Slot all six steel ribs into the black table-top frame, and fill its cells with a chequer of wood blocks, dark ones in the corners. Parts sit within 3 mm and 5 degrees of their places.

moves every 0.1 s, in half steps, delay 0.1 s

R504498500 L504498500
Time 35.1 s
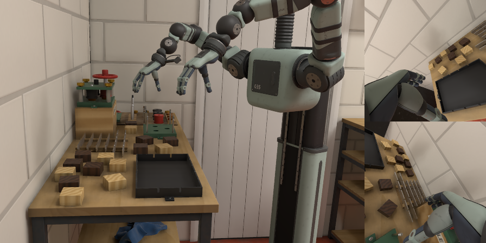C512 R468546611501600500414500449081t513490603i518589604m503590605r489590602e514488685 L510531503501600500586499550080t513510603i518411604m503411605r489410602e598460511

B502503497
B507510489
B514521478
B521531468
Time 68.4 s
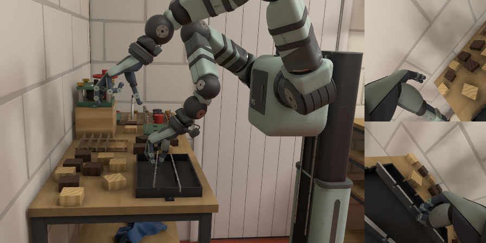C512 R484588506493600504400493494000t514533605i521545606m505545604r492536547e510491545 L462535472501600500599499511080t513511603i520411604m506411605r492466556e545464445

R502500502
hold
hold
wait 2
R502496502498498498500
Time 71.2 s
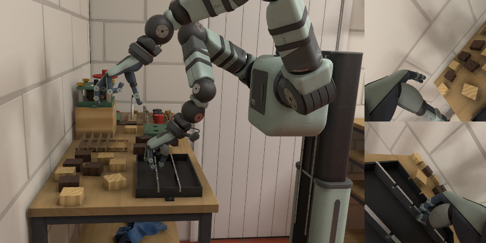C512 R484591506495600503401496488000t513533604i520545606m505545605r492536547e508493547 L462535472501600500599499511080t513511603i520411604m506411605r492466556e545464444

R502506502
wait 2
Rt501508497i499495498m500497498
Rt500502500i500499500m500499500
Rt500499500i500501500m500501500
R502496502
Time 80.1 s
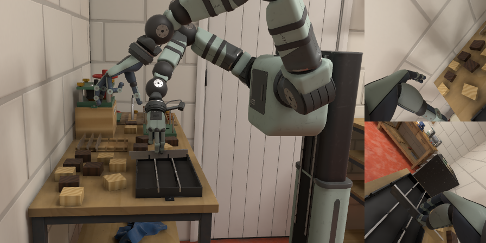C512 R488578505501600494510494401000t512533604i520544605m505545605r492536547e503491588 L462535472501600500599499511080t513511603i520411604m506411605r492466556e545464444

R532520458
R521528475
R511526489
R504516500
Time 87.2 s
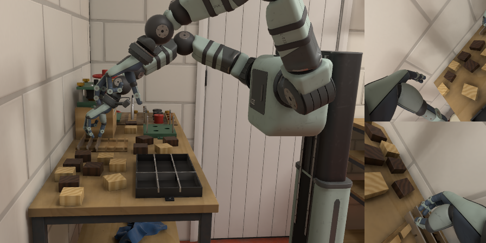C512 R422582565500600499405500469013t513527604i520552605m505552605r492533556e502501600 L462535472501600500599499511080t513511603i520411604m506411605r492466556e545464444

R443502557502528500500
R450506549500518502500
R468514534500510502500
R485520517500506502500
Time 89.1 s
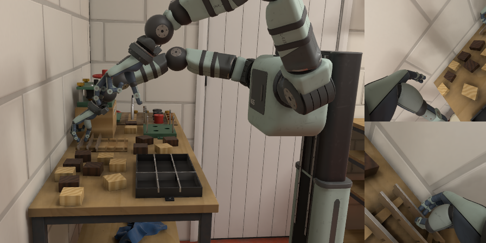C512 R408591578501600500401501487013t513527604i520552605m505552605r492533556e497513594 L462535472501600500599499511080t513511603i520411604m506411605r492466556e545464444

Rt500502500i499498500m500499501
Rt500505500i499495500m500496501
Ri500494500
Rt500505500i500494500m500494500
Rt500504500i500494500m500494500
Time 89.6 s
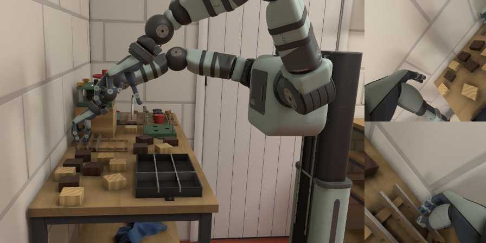C512 R408591578501600500401500488005t513531604i520547606m505548606r492533556e497513594 L462535472501600500599499511080t513511603i520411604m506411605r492466556e545464444

Rt500505500i500498500m500494500
Rt500503499i499497499m500498499
R504500500502500500500t501508497i498495497m500497497r500500498
Rt501512495i499494497m499495496
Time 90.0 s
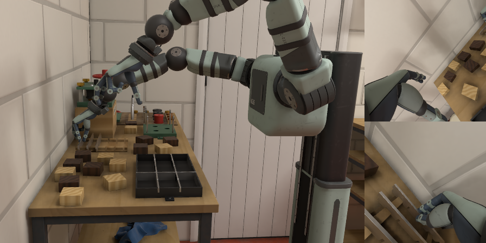C512 R408591578500600500401500488001t513531605i520544606m505545606r492533556e497513594 L462535472501600500599499511080t513511603i520411604m506411605r492466556e545464444

Ri499495497m499496497r500500497
Ri499496498
R506496500i499496497r500500498
R506488500r500500498
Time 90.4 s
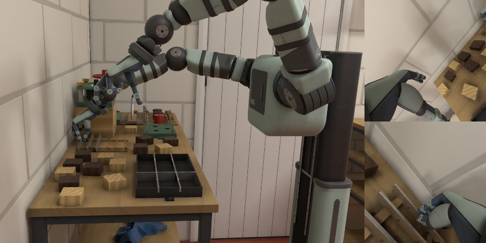C512 R408591578500600500401501488000t512532604i520544606m505545605r492533553e497513594 L462535472501600500599499511080t513511603i520411604m506411605r492466556e545464444

R504478500
R504460498i498493497r500500498
R508448494
R521442479500496500500i498494498r500500498
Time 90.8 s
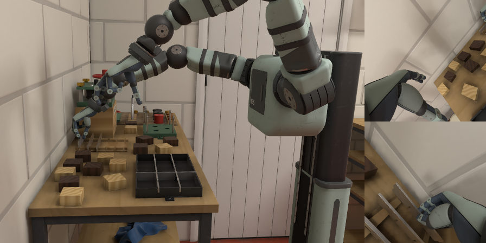C512 R409585577501600500401501488000t512533604i520545605m505545605r492533550e498508594 L462535472501600500599499511080t513511603i520411604m506411605r492466556e545464444

R538450462500492500500e515458515
R549468447498488500500
R557486439498482500500r500501499
R559496437500476500500
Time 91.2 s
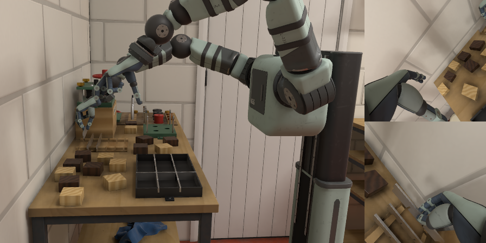C512 R417577569501600500402500481000t512533604i520545605m505545605r492534549e502499599 L462535472501600500599499511080t513511603i520411604m506411605r492466556e545464444

R559498435500470502500
R561498437498464502500
R561498437498462500500r500501499
R559498437498462500500
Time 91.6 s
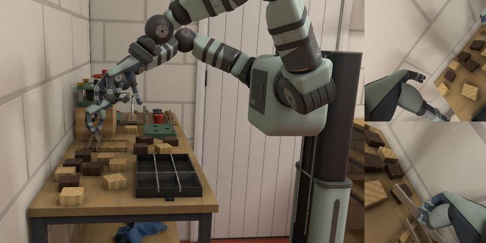C512 R430577555499600499409499458000t512533604i520545605m505545605r492535548e505495601 L462535472501600500599499511080t513511603i520411604m506411605r492466556e545464444

R559498437498462500500
R559498437498462500500
R559498437498462500500
R559498437498462500500e496502492
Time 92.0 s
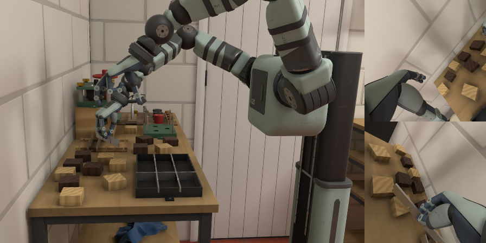C512 R442577541499600498425498434000t512533604i520545605m505545605r492535547e506492601 L462535472501600500599499511080t513511603i520411604m506411605r492466556e545464444

R559498437498460500500
R559498437498460500500
R559498437498462502500
R561498437500462502500
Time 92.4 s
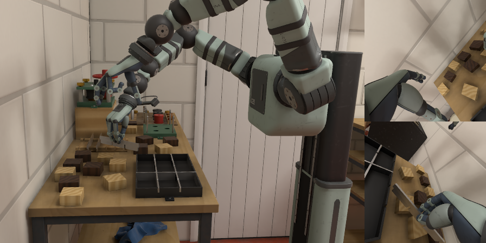C512 R455577528500600496448497415000t512533604i520545605m505545605r492535547e505492598 L462535472501600500599499511080t513511603i520411604m506411605r492466556e545464444

R561498437500462500500
R559498435498462500500
R559498439498462500500
R559498439498462502500
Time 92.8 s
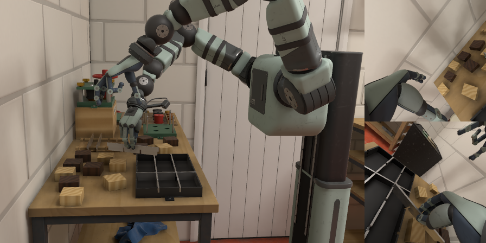C512 R468577514500600496474496403000t512533604i520545605m505545605r492535547e503491590 L462535472501600500599499511080t513511603i520411604m506411605r492466556e545464444

R559498437498462502500
R559498437498466500500e490510456
R557498437498472500500e492510456
R559500439498478500500e496506452
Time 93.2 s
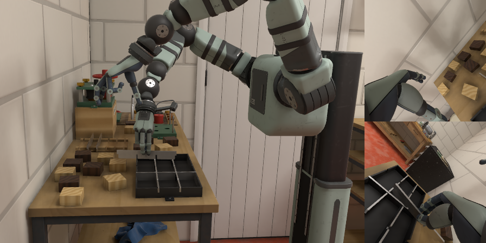C512 R480577500501600494501494400000t512533604i520545605m505545605r492535547e502492581 L462535472501600500599499511080t513511603i520411604m506411605r492466556e545464444

R559502439500484500500e497504450
R553512445500492500500i499493497m500496498r500501500
R544522456498496500500
R527530475
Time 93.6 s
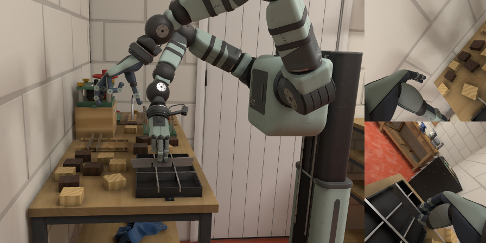C512 R492579487501600494511494401000t512533604i520545605m505545605r492536547e501493571 L462535472501600500599499511080t513511603i520411604m506411605r492466556e545464444

R511528489
R504516500
hold
hold
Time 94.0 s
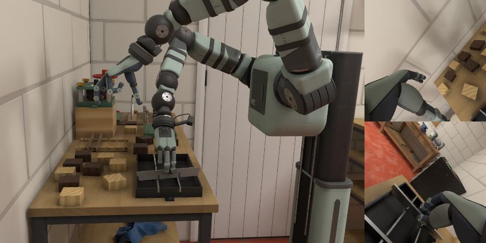C512 R494584485501600493512493401000t512533604i520544605m505546605r492536547e500496569 L462535472501600500599499511080t513511603i520411604m506411605r492466556e545464444

hold
R502498502
hold
R500500502502500502500
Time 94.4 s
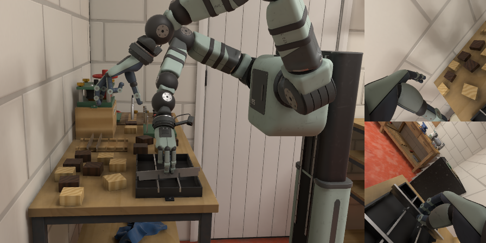C512 R495584485501600493512493401000t512533604i520544605m505546605r492536547e500496569 L462535472501600500599499511080t513511603i520411604m506411605r492466556e545464444

R500500504
R502498504500500500500
hold
R502498502
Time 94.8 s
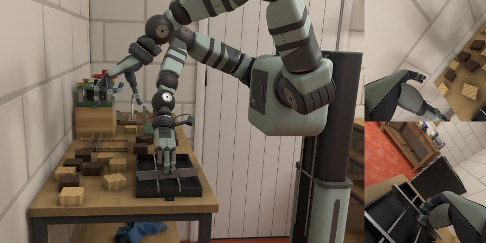C512 R494584485501600494512494401000t512533604i520544605m505546605r492536547e500496569 L462535472501600500599499511080t513511603i520411604m506411605r492466556e545464444

hold
hold
R502498500500502502500
R502498500500504504500
R502498500502508506500
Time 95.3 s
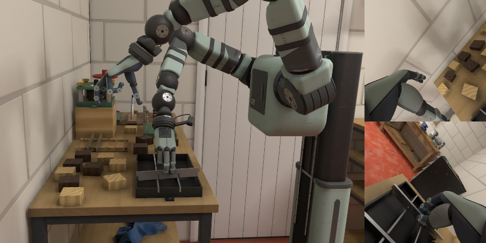C512 R494585485500600494511494401000t512533604i520544605m505546605r492536547e501495568 L462535472501600500599499511080t513511603i520411604m506411605r492466556e545464444

R502498500502508506500
R502496498500506504500
R502500500
R500508502500500502500
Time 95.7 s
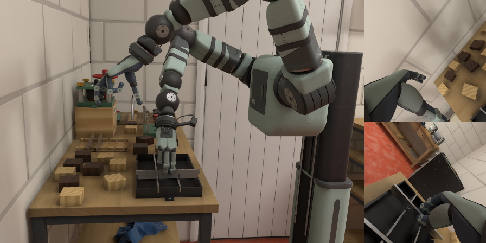C512 R494585484497600495506496400000t512533604i520544605m505546605r492536547e501494567 L462535472501600500599499511080t513511603i520411604m506411605r492466556e545464444

R500512502
R502512502
R502508502
hold
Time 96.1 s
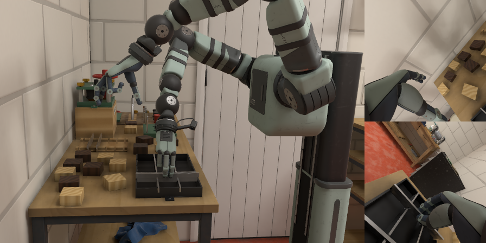C512 R494587485496600496506496400000t512533604i520544605m505546605r492536547e501496566 L462535472501600500599499511080t513511603i520411604m506411605r492466556e545464444

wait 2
R502500502
R502506500500502500500
R502510500
R502510502
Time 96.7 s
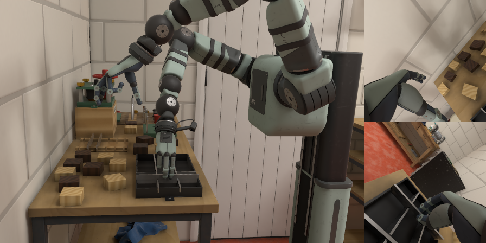C512 R494589484496600496506496400000t512533604i520544605m505546605r492536547e500497566 L462535472501600500599499511080t513511603i520411604m506411605r492466556e545464444

R502508502
R502508502
R502510502
Rt502511496m500496499
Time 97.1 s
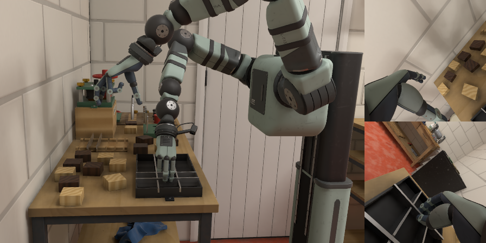C512 R494591485496600496506496400000t512533604i520544605m505546605r492536547e500499565 L462535472501600500599499511080t513511603i520411604m506411605r492466556e545464444

hold
R502500502
hold
Rt502510496i498494498m500497498
Rt501505498i499497499m500498499
Rt500499500i500500499m500500501
Ri500501500m500501500
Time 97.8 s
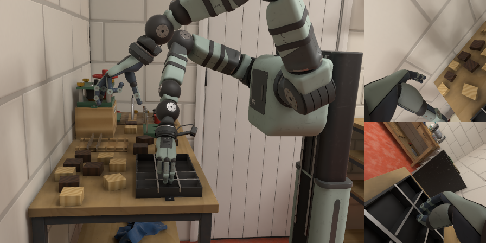C512 R494592484496600496506496400001t512532604i520545605m505546606r492536547e500499565 L462535472501600500599499511080t513511603i520411604m506411605r492466556e545464444

Rt500499500
R502484502i500501500m500501499
R500466504t500498500i500502500m500502500
R485454523500506500500t500495500i500506500m500506500r500499501
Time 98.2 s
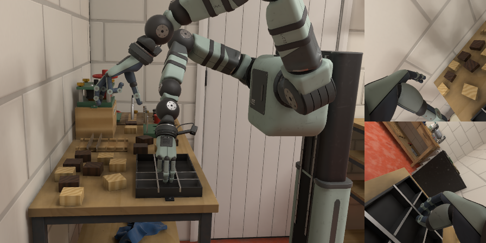C512 R494588485496600496506496400004t512531604i520547605m505548605r492536547e500496566 L462535472501600500599499511080t513511603i520411604m506411605r492466556e545464444

R464454548500514500500t500496500m500505500r500499504
R448466569500524500500r500498505e503482566
R440486579500532498500r500498505
R436498581500538498500r500499504
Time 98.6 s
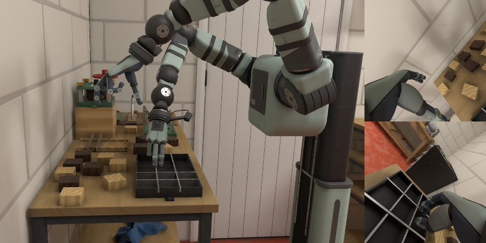C512 R483582498496600496489496401013t512527604i520552605m505553605r492534552e502492579 L462535472501600500599499511080t513511603i520411604m506411605r492466556e545464444

R436500581500538498500r500500503
R438498581500538500500
R438498581500538500500
R438498581500538498500
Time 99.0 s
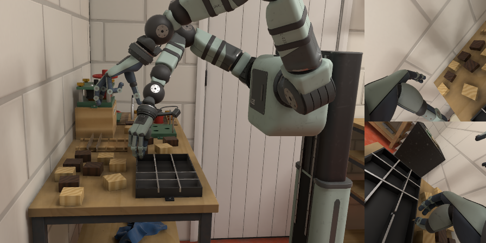C512 R469582515496600498460496408013t512527604i520552605m505553605r492534555e503491591 L462535472501600500599499511080t513511603i520411604m506411605r492466556e545464444

R438498579500538498500
R436498581500540500500e508508540
R436498581500540500500e506512536
R438500581500538498500e503514528
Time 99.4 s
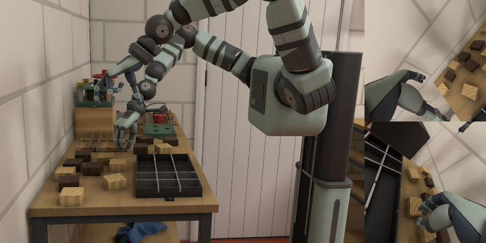C512 R454582533497600498435497424013t512527604i520552605m505553605r492534555e505493600 L462535472501600500599499511080t513511603i520411604m506411605r492466556e545464444

R438500581500538498500e503512522
R438498579500538498500e501512516
R438498579502538500500e499512510
R438498581502538500500
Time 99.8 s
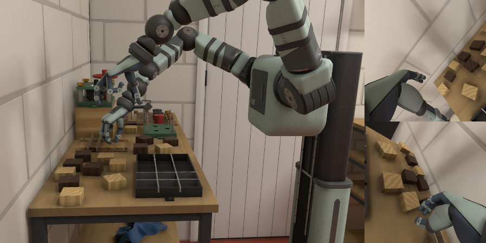C512 R440582550498600499416498446013t512527604i520552605m505553605r492534555e506495605 L462535472501600500599499511080t513511603i520411604m506411605r492466556e545464444

R438498579500538498500
R438498579500540498500
R438498579500540500500
R442500573500534500500
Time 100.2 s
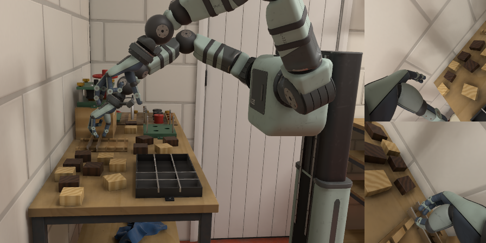C512 R426582568500600499404499472013t512527604i520552605m505553605r492534555e504498604 L462535472501600500599499511080t513511603i520411604m506411605r492466556e545464444

R447504567500530500500
R464512548502520500500
R481520527502510500500
R495516510
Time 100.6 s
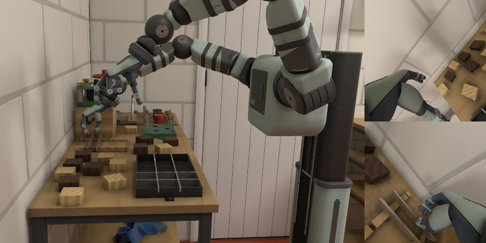C512 R417585579500600500401500488013t512527604i520552605m505553605r492534555e502503602 L462535472501600500599499511080t513511603i520411604m506411605r492466556e545464444

hold
R502498498500500502500
hold
hold
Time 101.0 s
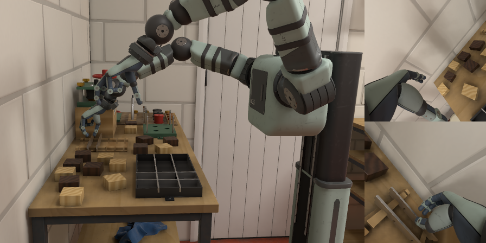C512 R416586579500600500401500488013t512527604i520552605m505553605r492534555e501504602 L462535472501600500599499511080t513511603i520411604m506411605r492466556e545464444

R502506498
R500518496
R500524496
R502522498
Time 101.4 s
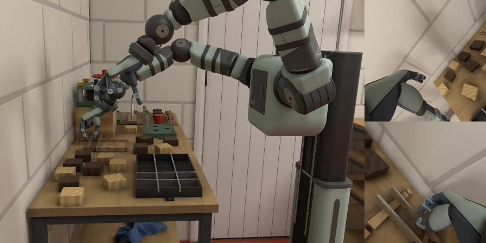C512 R416589578500600500401500488013t512527604i520552605m505553605r492534555e500506601 L462535472501600500599499511080t513511603i520411604m506411605r492466556e545464444

R502512498
hold
R504498500
R504498500
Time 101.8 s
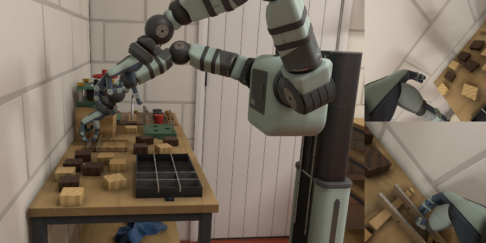C512 R416591578500600500401500488013t512527604i520552605m505553605r492534555e500508601 L462535472501600500599499511080t513511603i520411604m506411605r492466556e545464444

hold
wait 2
R504498498
hold
R502496498
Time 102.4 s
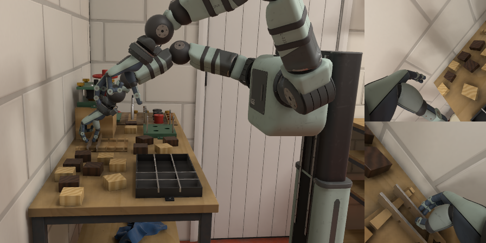C512 R416591578500600500401500488013t512527604i520552605m505553605r492534555e500507601 L462535472501600500599499511080t513511603i520411604m506411605r492466556e545464444

hold
hold
Rt500501500i499497500m500497500
Rt500504500i500495500m500495500
Ri500495500m500495500
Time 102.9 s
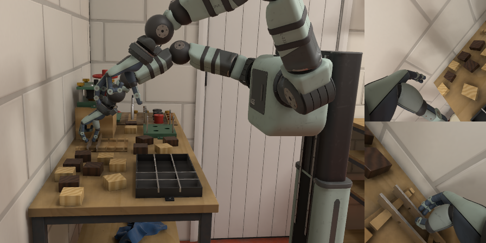C512 R416591578500600500401500488011t512527604i520551605m505551606r492534555e500507600 L462535472501600500599499511080t513511603i520411604m506411605r492466556e545464444

Rt500504501i500494500m500494500
Rt500504500i500494500m500494500
Rt500505500m500495500
Rt501503499i499498499m500499499
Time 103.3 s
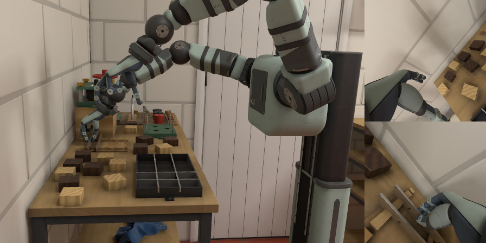C512 R416591578500600500401500488002t512531605i521545606m505545606r492534555e500507600 L462535472501600500599499511080t513511603i520411604m506411605r492466556e545464444

Rt501508497i498497498m500498498r500500499
Rt501512495i498495497m500496496r500500497
Rt501512496m499495497
Ri499494498m499494497
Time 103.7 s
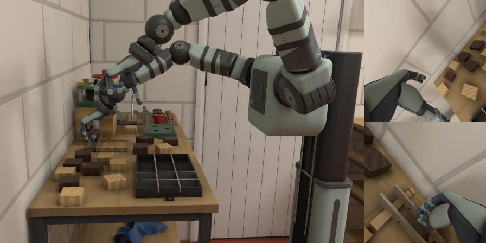C512 R416591578500600500401500488000t512532604i520545605m506545605r492534553e500507600 L462535472501600500599499511080t513511603i520411604m506411605r492466556e545464444

Rr500500498
R504488500r500500498
R504476500
R504456498r500500498
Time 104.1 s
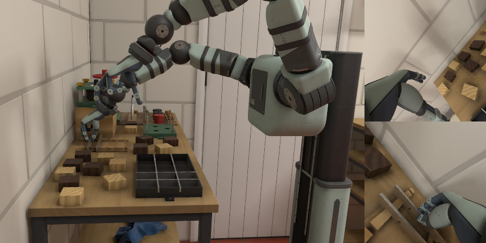C512 R416590578500600500401500488000t512532604i520545606m505545605r492534551e501506601 L462535472501600500599499511080t513511603i520411604m506411605r492466556e545464444

R506444496
R519444485500496500500
R535456472500492500500r500501498e515472513
R544474464500486500500
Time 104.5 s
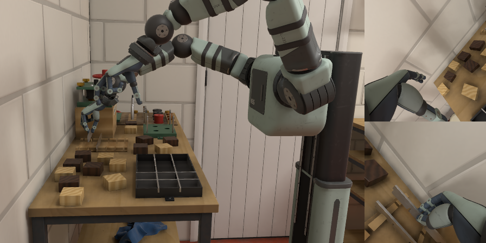C512 R419580576500600500401500486000t512532604i520544606m505545605r492534549e504499603 L462535472501600500599499511080t513511603i520411604m506411605r492466556e545464444

R548488457500482500500
R552494455498474500500
R552498455498468500500m500495498r500501499
R552498455498464500500
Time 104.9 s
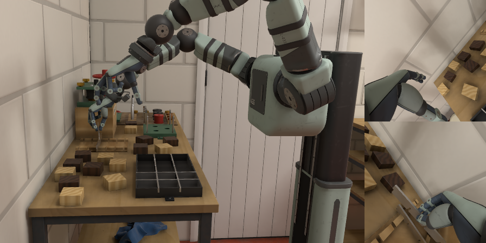C512 R429577567500600499405499470000t512532604i520544606m505545605r492535547e507495607 L462535472501600500599499511080t513511603i520411604m506411605r492466556e545464444

R552498457500464500500
R552498457500462500500
R552498455498462502500
R552498455498460500500
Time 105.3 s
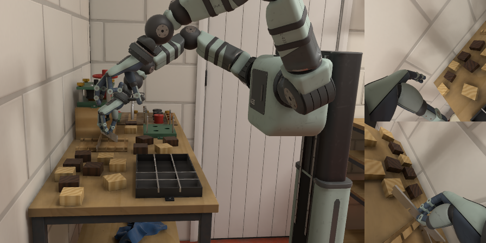C512 R440577558499600499417498445000t512532604i520544606m505545606r492536547e510493610 L462535472501600500599499511080t513511603i520411604m506411605r492466556e545464444

R552498455498460500500
R552498455498462500500
R552498455498462500500
R552498455498462502500
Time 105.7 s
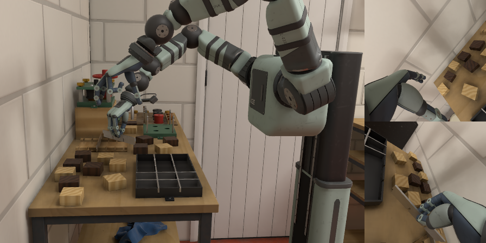C512 R451577548499600497436497423000t512532604i520544606m505545606r492536547e511492610 L462535472501600500599499511080t513511603i520411604m506411605r492466556e545464444

R552498455498462502500
R550498457500462500500e491504488
R550498457500462500500
R552498455498462500500
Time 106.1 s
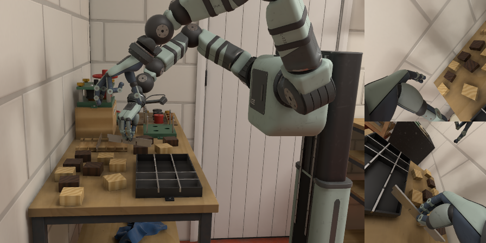C512 R462577539499600496461496408000t512532604i520544606m505545606r492536547e510491609 L462535472501600500599499511080t513511603i520411604m506411605r492466556e545464444

R552498455498460500500
R552498455500462500500
R552498455498464502500
R552498457498468502500
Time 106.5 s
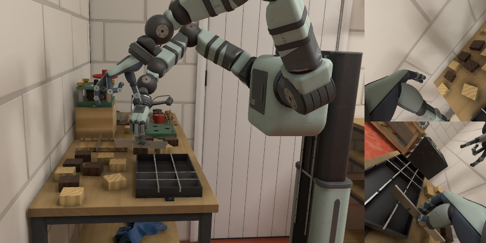C512 R473577529500600495489495401000t512532604i520544606m505545606r492536547e508490603 L462535472501600500599499511080t513511603i520411604m506411605r492466556e545464444

R552498457500472500500
R552500457500478500500
R550502457498484500500
R546512460498492500500
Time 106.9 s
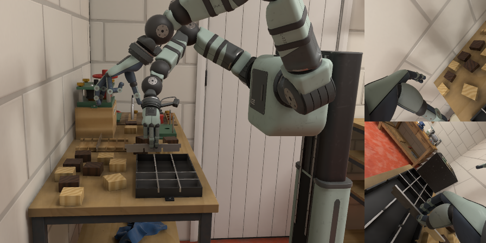C512 R484578520501600494509494401000t512532604i520544606m505545606r492536547e506489597 L462535472501600500599499511080t513511603i520411604m506411605r492466556e545464444

R542522466500496500500
R527528479
R512526491
R506516498
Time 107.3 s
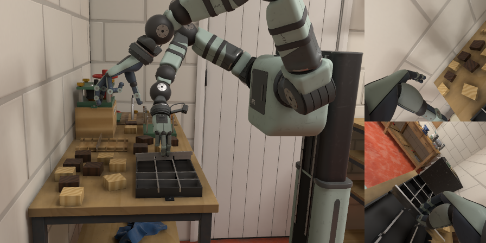C512 R491583513501600494512494401000t512532604i520544606m505545606r492536547e503492592 L462535472501600500599499511080t513511603i520411604m506411605r492466556e545464444

hold
R502498502
hold
hold
hold
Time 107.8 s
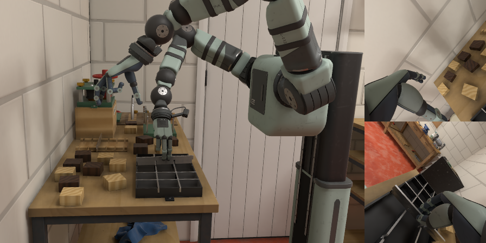C512 R491584513501600494512494401000t512532604i520544606m505545606r492536547e503492592 L462535472501600500599499511080t513511603i520411604m506411605r492466556e545464444

hold
hold
R502498502
Rm499494497
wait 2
R502500500
R502500498500502502500
